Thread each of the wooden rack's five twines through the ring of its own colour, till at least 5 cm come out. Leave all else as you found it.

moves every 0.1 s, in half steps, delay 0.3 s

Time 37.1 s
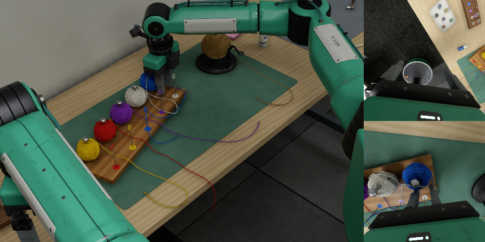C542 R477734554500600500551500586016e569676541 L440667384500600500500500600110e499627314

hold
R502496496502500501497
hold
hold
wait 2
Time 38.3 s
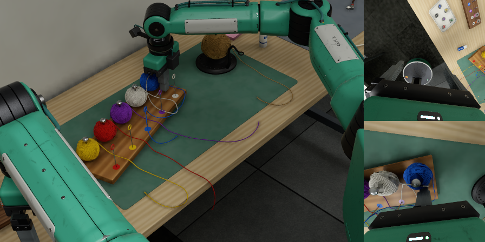C542 R477733554496600502546500589000e572677541 L440667384501600500500500600110e499627314

hold
hold
hold
hold
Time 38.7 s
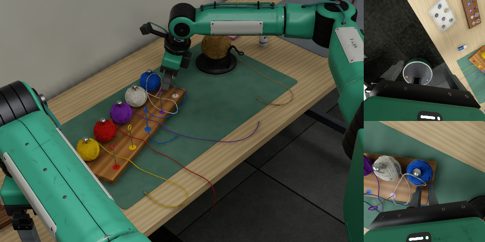C542 R478733557471596505517500599018e586681542 L440667384500600500500500600110e499627314

hold
hold
R503496499
hold
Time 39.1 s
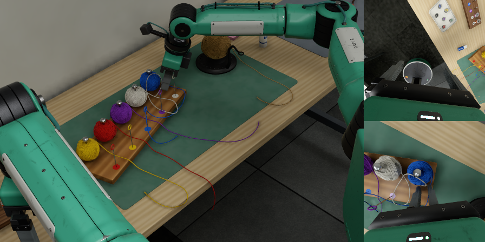C542 R477733557471596505516500599018e586681542 L440667384500600500500500600110e499627314

hold
R503498499
hold
R501498498
R498498499
R494498499
R494498499
R496496498
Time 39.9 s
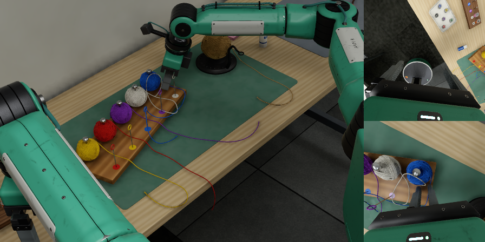C542 R478733557471596505516500599018e586681542 L440667384500600500500500600110e499627314

R499496497
hold
hold
hold
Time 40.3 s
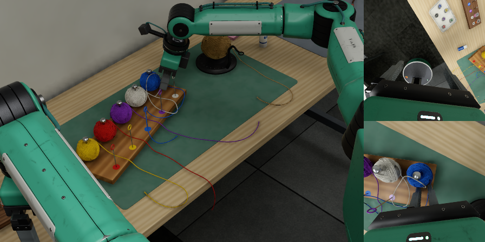C542 R476733557471596505516500599018e585680542 L440667384500600500500500600110e499627314

hold
hold
R499496497
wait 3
R501498498500500500490
hold
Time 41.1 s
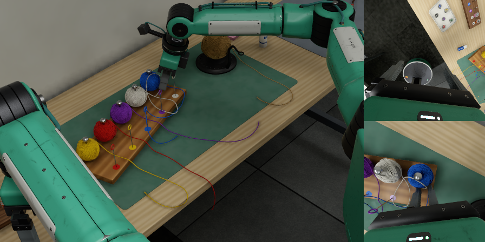C542 R476733557471596505516500599018e584680542 L440667384500600500500500600110e499627314

hold
hold
hold
hold
R501498498500500500497
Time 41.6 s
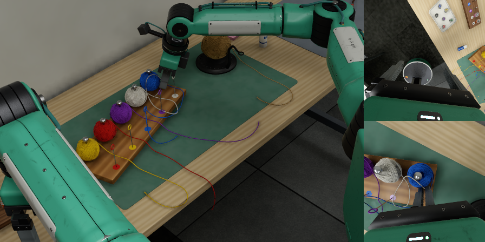C542 R476733557471596505516500599006e584680542 L440667384500600500500500600110e499627314

hold
hold
hold
hold
